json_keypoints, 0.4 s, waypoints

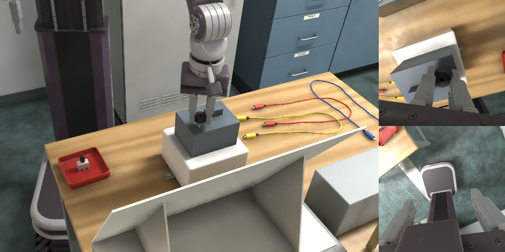R 349 -86 291, -1 0 -100, 0 -100 0, 94. L 548 373 190, 0 0 -100, -12 -99 0, 25. Camera 1278 253 777, -76 10 -64, 8 99 7
{"right": {"points": [350.1, -85.5, 411.3, 348.8, -28.6, 291.3, 348.9, -142.6, 291.4]}, "left": {"points": [547.9, 373.4, 309.8, 545.1, 350.9, 189.8, 550.4, 395.4, 189.7]}}

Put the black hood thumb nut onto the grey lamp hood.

{"right": {"points": [349.7, -85.9, 411.5, 348.4, -28.9, 291.5, 348.4, -142.9, 291.6]}, "left": {"points": [547.0, 372.2, 296.9, 546.0, 362.2, 177.0, 548.4, 382.0, 176.9]}}
